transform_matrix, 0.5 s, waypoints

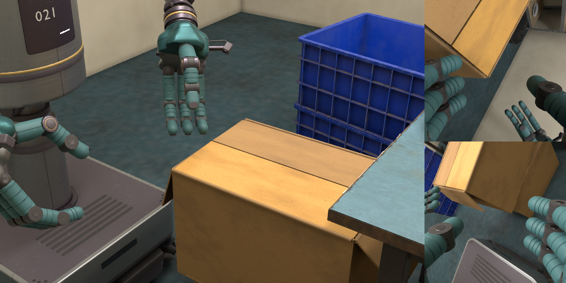R 490 -256 672, 40 71 -57, 35 -70 -62, 104, tips 0 -68 232, 37 64 235, 0 64 235, -37 64 235. L 524 82 698, 55 -57 -61, 46 -40 79, 104, tips 0 68 232, 37 -65 235, 0 -65 235, -37 -65 235. Camera 1293 -845 1294, -53 69 -49, 80 60 -1
right matrix: 0.844 0.352 0.405 0.490 -0.049 -0.701 0.711 -0.256 0.534 -0.620 -0.574 0.672; gripper: 0.104; thumb: 0.000 -0.068 0.232; index: 0.037 0.064 0.235; middle: 0.000 0.064 0.235; ring: -0.037 0.064 0.235
left matrix: 0.696 0.461 0.551 0.524 0.717 -0.397 -0.573 0.082 -0.046 0.794 -0.607 0.698; gripper: 0.104; thumb: 0.000 0.068 0.232; index: 0.037 -0.065 0.235; middle: 0.000 -0.065 0.235; ring: -0.037 -0.065 0.235

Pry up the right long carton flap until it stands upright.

right matrix: 0.845 0.355 0.401 0.488 -0.046 -0.699 0.714 -0.257 0.534 -0.621 -0.574 0.674
left matrix: 0.643 0.523 0.559 0.528 0.760 -0.347 -0.550 0.071 -0.094 0.778 -0.621 0.693; thumb: 0.000 0.067 0.232; middle: 0.000 -0.065 0.234; ring: -0.037 -0.064 0.235
